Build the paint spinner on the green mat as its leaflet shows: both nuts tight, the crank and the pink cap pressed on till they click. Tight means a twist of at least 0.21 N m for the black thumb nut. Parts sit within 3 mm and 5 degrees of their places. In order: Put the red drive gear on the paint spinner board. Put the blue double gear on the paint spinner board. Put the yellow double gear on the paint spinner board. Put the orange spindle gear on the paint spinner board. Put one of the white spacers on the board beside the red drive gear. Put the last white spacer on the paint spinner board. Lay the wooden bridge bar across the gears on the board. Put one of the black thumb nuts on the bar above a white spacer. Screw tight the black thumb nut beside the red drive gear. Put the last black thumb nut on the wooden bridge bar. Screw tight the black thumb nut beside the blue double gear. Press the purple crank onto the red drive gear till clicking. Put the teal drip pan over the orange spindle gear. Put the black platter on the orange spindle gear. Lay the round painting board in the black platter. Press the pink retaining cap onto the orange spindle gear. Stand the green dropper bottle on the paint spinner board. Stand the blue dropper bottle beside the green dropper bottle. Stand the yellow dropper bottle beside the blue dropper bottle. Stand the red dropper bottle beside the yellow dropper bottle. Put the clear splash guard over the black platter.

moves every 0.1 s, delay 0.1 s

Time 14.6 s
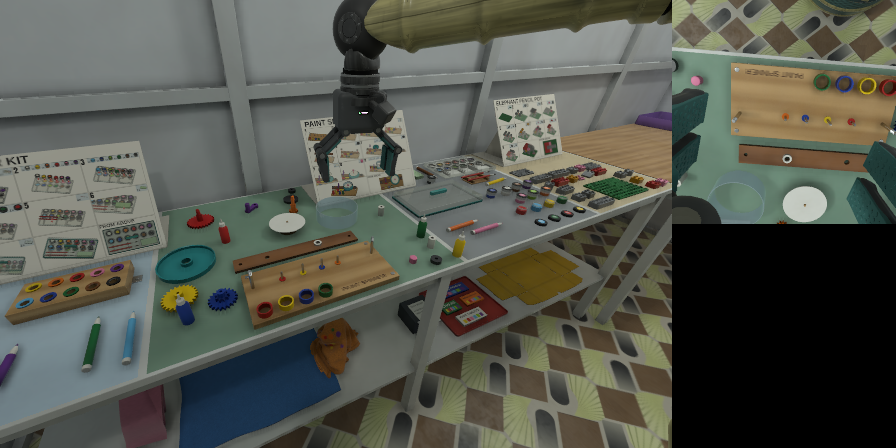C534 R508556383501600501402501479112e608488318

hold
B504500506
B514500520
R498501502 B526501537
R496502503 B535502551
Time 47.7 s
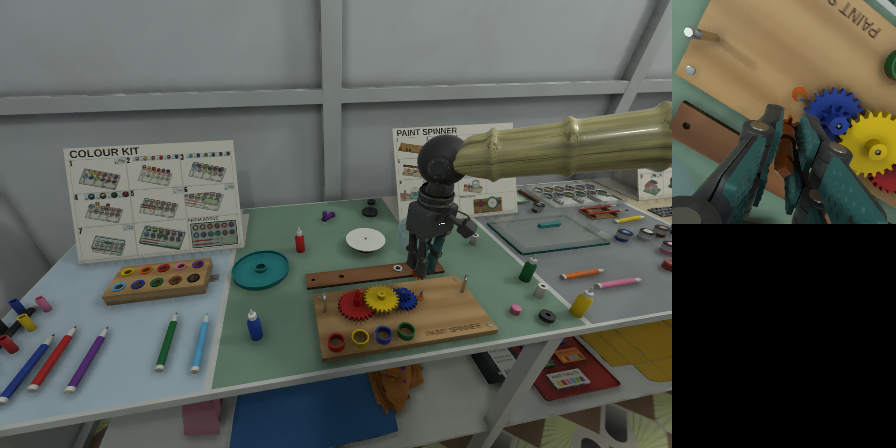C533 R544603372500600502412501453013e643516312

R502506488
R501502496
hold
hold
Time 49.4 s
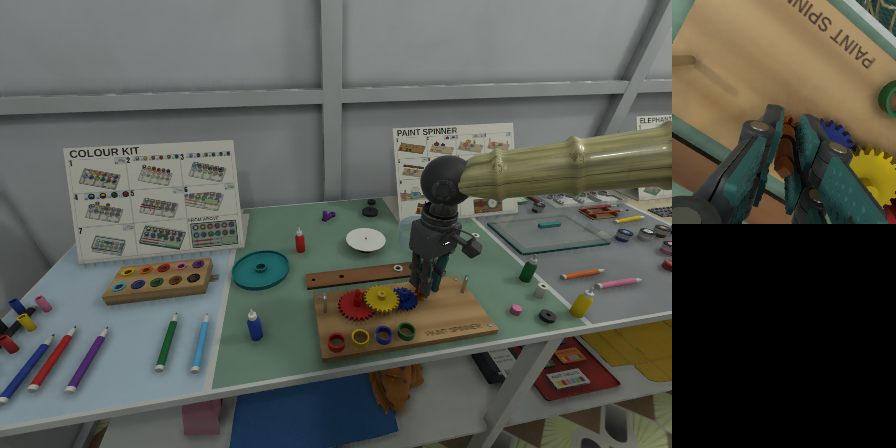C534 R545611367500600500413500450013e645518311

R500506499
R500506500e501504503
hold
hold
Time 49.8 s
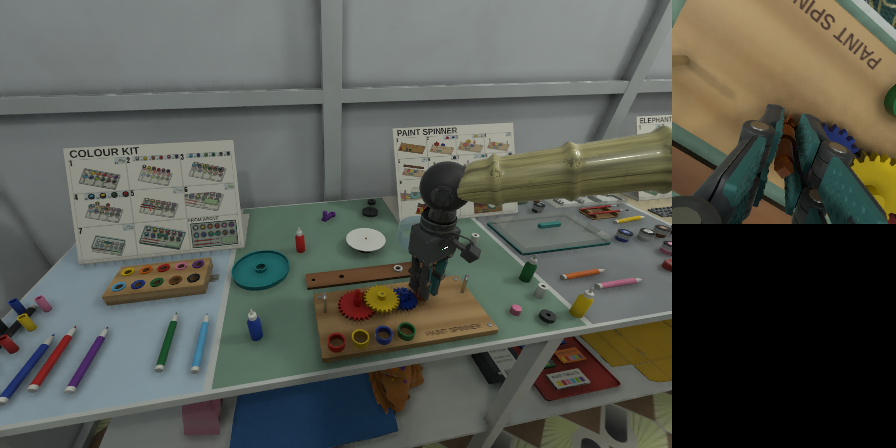C533 R545613367501600500413501450013e645519312

hold
R500500499
R500501499500500500513
hold
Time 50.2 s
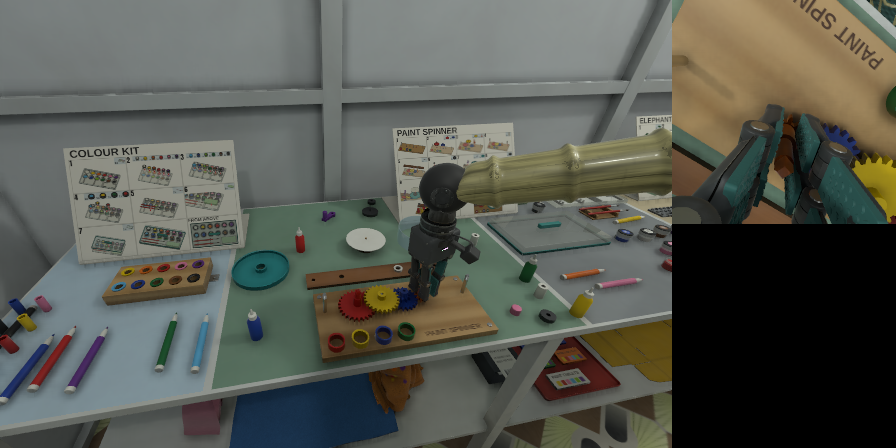C534 R545613367501600500413501450014e645520312

hold
hold
R499497500
R500487500
R500474501
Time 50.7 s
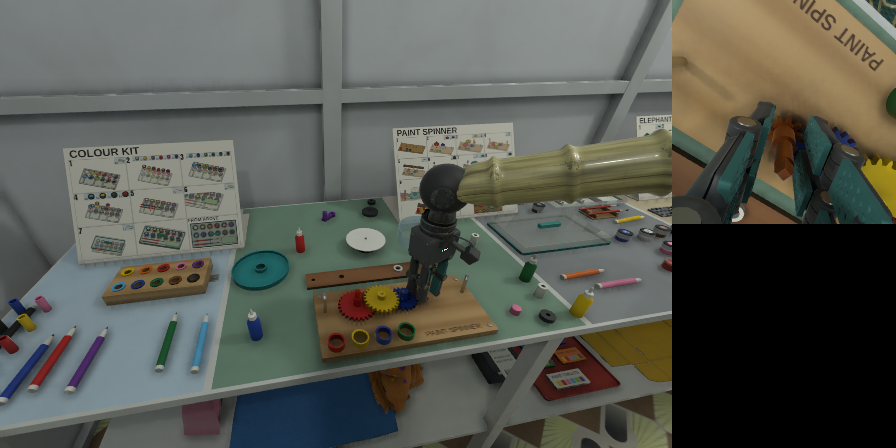C534 R545613367500600500413500450027e645520312

R503461504501501500500e504493487
R509456510500502500500e505495486
R520466521500504500500e507500488
R529481532500505500512e507506494
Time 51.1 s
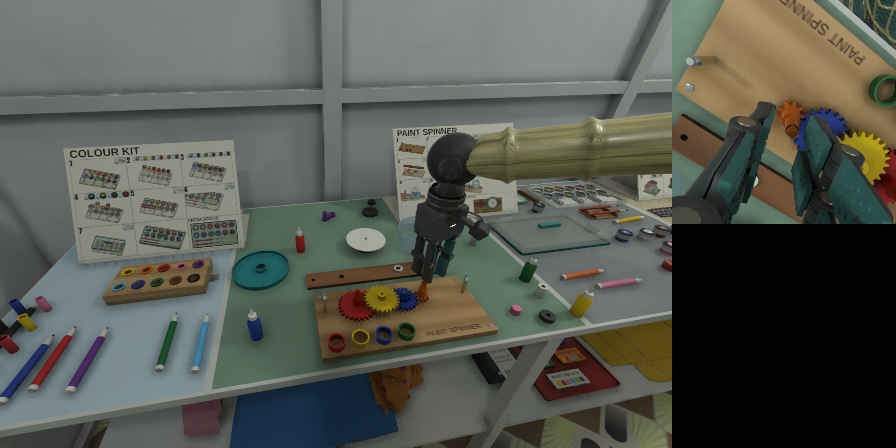C533 R547598369500600501413500451027e647517307

R534496538500506499500e507510500
R536506539500507499500e506512503
R535513539500507499500e504512505
R535515538500507499500e503512506
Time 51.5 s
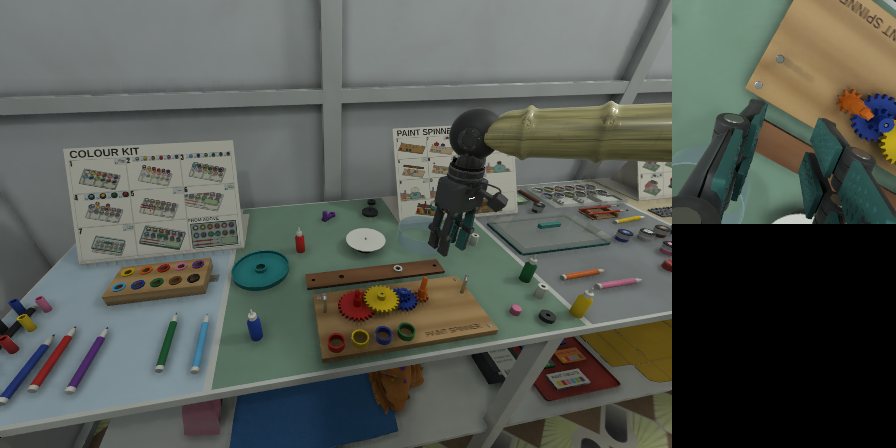C534 R563595386500600500408500461039e651523306

R535517538500507499500
R536517538501507499500
R535517538501506499500
R535517538501506500500e499510511
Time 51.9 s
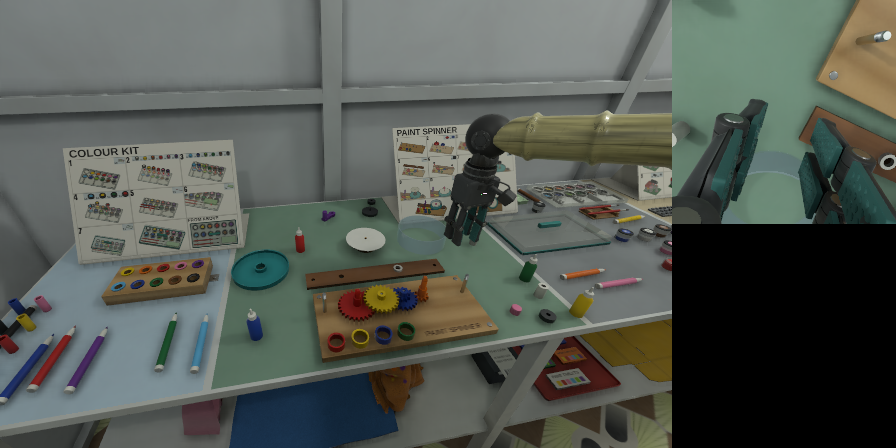C534 R578602402500600500405500470039e650526310

R535517538501507500500e498510512
R535517536501507499500e496508513
R528513530501505499500e495506512
R520509522501504499500e496504509
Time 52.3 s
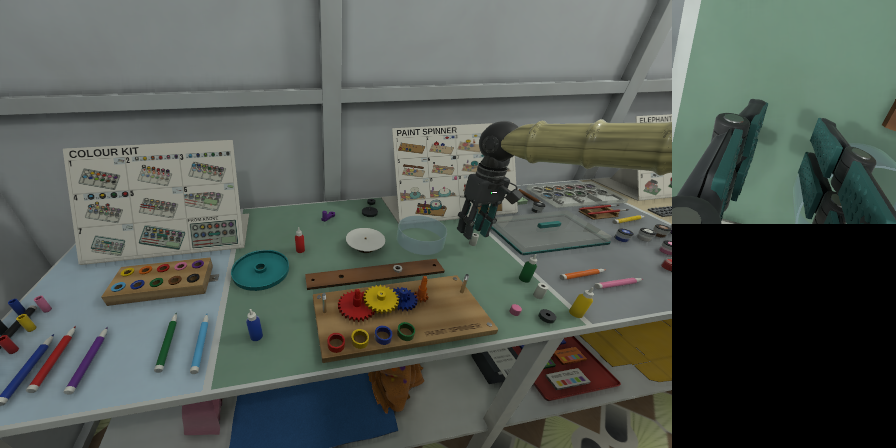C534 R591608416500600499402500478039e649529314

R511505512
hold
hold
hold
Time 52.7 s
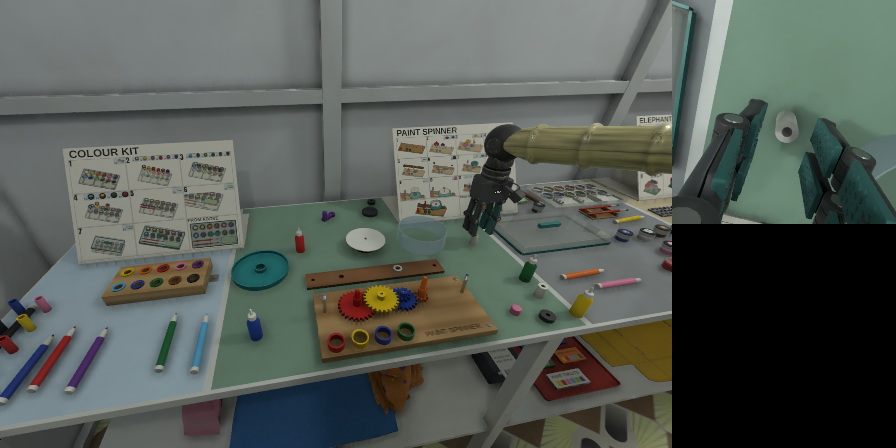C534 R597611423500600500402500482039e648530317

hold
hold
hold
R498499500
hold
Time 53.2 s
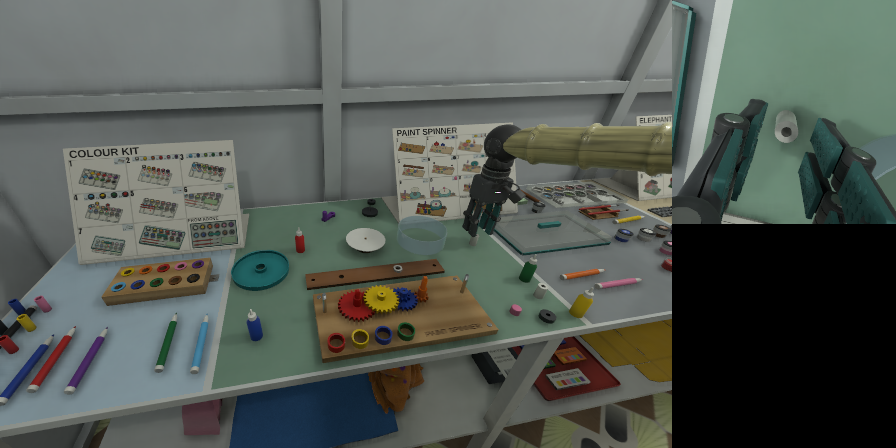C534 R597611423501600500402501482039e648530317

hold
hold
R499505499
R499512498
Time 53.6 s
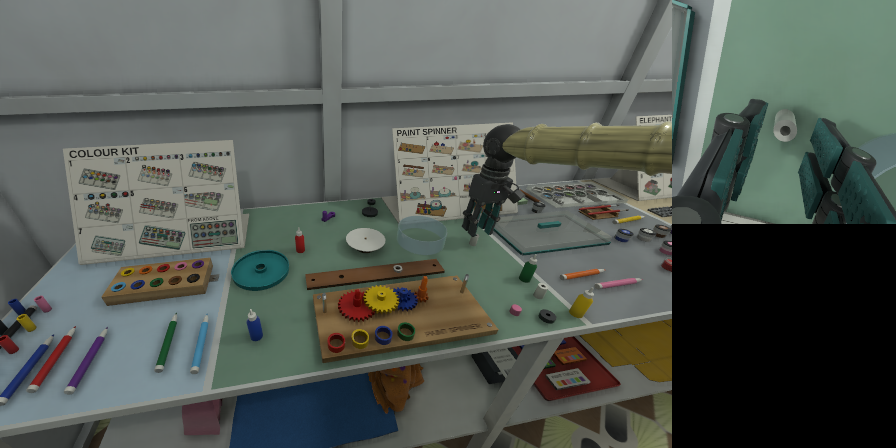C534 R597611423501600500402501482039e648530317

R499515499
R500514500
R499510499
R499505499
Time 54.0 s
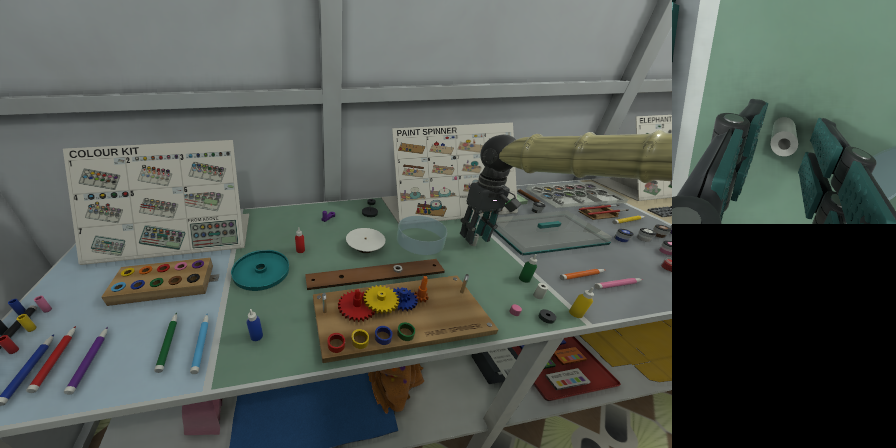C534 R596617422501600500402501482039e648531318

hold
R500500500
R500500500500500500462
hold
hold
